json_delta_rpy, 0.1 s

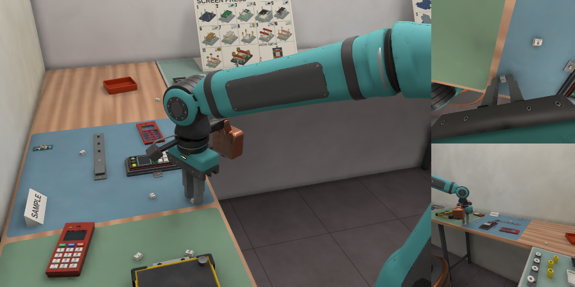R 444 -148 838, 0 0 -100, 81 -58 0, 21. Camera 267 543 1372, 16 -86 -49, -98 -18 0

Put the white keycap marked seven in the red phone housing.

{"arm": {"position": {"x": -0.2, "y": -0.4, "z": -0.9}, "grip": 0.07}}
